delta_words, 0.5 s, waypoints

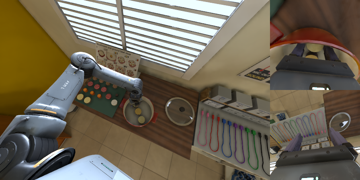R 552 361 -75, 0 100 0, -88 0 48, 94. L 4 750 233, 0 100 0, 94 0 34, 64. Base. Head 29 64. Camera 1556, 0 90 44, 100 0 0

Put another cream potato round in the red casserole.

R right 0 L up 30 close 1 B500500500
